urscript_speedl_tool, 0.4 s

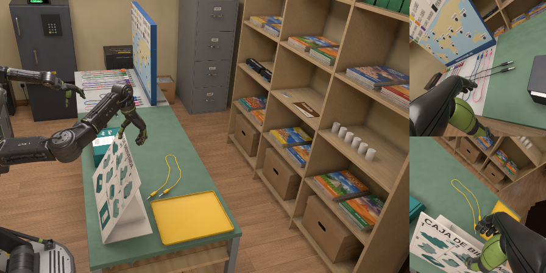R -259 769 1206, -36 92 -14, 86 39 34, 60, tips 15 9 125, 21 85 126, 4 84 126, -12 85 122, -27 87 109. L -702 931 1831, 10 99 14, -59 17 -79, 96, tips 15 13 123, 21 -105 124, 4 -107 126, -13 -107 121, -28 -104 102. Base. Camera 1899, 4 52 85, 100 -7 0

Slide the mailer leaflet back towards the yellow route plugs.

speedl(in_tool([0.003, -0.055, -0.041, -0.25, -0.02, -0.30]), a=5) # right
rq_move(94) # right
set_thumb([0.000, 0.000, 0.000]) # right
set_index([0.000, 0.000, 0.000]) # right
set_middle([0.000, 0.000, 0.000]) # right
set_ring([0.000, 0.000, 0.000]) # right
set_little([0.000, 0.000, 0.000]) # right
speedl(in_tool([0.000, 0.000, 0.000, 0.00, 0.00, 0.00]), a=5) # left
rq_move(2) # left
set_thumb([0.000, 0.000, 0.000]) # left
set_index([0.000, 0.000, 0.000]) # left
set_middle([0.000, 0.000, 0.000]) # left
set_ring([0.000, 0.000, 0.000]) # left
set_little([0.000, 0.000, 0.000]) # left
set_base([0.000, 0.000, 0.000])
